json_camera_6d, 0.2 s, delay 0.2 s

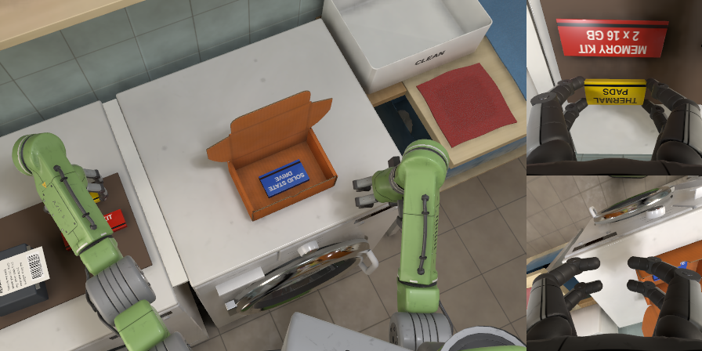R 253 46 1227, -12 25 96, -99 6 -14, 34, tips 19 -25 130, 18 25 130, -18 25 130, -18 -25 130. L -427 53 1295, -1 37 93, -92 37 -15, 84, tips 18 51 146, 18 -49 147, -18 -48 147, -18 52 147. Base. Camera 1274, 0 -37 -93
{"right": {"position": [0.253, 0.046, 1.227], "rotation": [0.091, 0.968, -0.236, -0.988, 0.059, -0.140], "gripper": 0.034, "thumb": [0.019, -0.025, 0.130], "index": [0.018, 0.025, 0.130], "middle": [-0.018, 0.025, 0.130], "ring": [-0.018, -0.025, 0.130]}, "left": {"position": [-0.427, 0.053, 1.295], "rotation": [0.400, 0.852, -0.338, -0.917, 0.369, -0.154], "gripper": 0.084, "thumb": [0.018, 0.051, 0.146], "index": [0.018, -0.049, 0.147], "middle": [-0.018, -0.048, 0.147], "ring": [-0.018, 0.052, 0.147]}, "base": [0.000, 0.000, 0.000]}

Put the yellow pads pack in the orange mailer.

{"right": {"position": [0.253, 0.046, 1.227], "rotation": [0.091, 0.968, -0.236, -0.988, 0.058, -0.142], "gripper": 0.034, "thumb": [0.019, -0.025, 0.130], "index": [0.018, 0.025, 0.131], "middle": [-0.018, 0.026, 0.130], "ring": [-0.018, -0.024, 0.131]}, "left": {"position": [-0.373, 0.039, 1.235], "rotation": [0.400, 0.851, -0.340, -0.916, 0.369, -0.154], "gripper": 0.070, "thumb": [0.018, 0.042, 0.147], "index": [0.018, -0.036, 0.147], "middle": [-0.018, -0.035, 0.147], "ring": [-0.018, 0.038, 0.147]}, "base": [0.000, 0.000, 0.000]}
